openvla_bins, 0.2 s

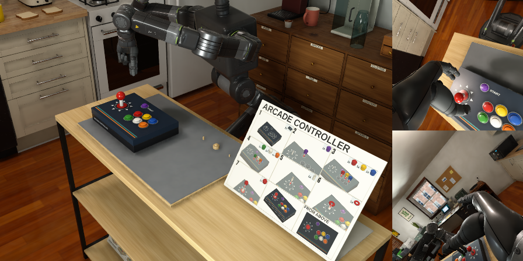R -247 -626 1804, 14 56 -82, -98 -6 -21, 96, tips 15 -12 123, 21 106 124, 4 106 125, -13 107 122, -28 104 102. L -239 -225 1663, 5 98 19, 13 18 -97, 71, tips 16 -5 125, 24 -91 125, 6 -90 125, -10 -40 63, -22 -40 57. Camera 909, 0 -84 -54

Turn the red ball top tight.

128 128 128 128 128 128 255 128 128 128 128 128 128 128 128 128 128 128 128 128 128 128 138 122 129 128 128 128 190 128 128 128 128 128 128 128 128 128 128 128 129 128 128 129
